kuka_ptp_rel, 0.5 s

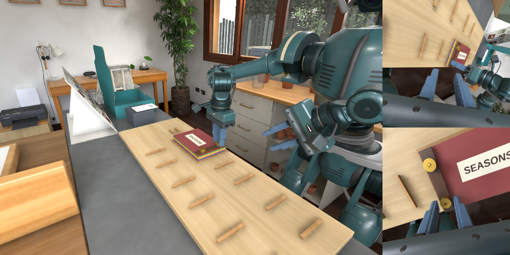R joints 53 60 -57 122 -105 99 64, 378 -253 67, 1 0 -100, -14 -99 0, 29. L joints 66 37 -68 122 -103 55 89, 389 -38 170, 13 -76 -64, 11 -63 77, 30. Torso joints 432. Base. Camera 809 232 423, -49 -76 -43, -84 55 -1

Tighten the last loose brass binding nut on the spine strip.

R: PTP_REL {A1 4.32, A2 1.16, A3 -5.09, A4 0.25, A5 1.12, A6 -2.27, A7 -58.07}
L: PTP_REL {A1 0.15, A2 -0.02, A3 0.10, A4 0.01, A5 0.17, A6 0.12, A7 0.06}
SET_torso({t1 -1.4})
